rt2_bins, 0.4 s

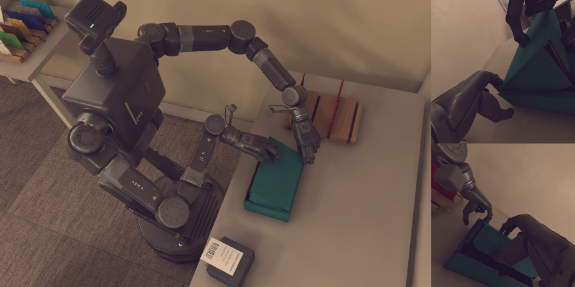R 489 32 122, 45 0 -89, 89 0 45, 46, tips 15 15 124, 23 77 125, 6 77 125, -10 40 66, -22 39 60. L 599 111 52, 16 -24 -96, -55 78 -29, 51, tips 15 -14 125, 24 -80 125, 6 -79 125, -10 -40 66, -22 -39 59. Base. Camera 669 -573 1174, -30 47 -83, 93 36 -12

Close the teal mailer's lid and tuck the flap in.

0 123 128 116 128 128 129 172 129 134 127 128 127 128 128 126 127 128 128 126 129 128 126 128 128 128 128 128 128 122 128 128 128 128 128 128 128 128 128 128 128 128 128 128 128 128 128 128
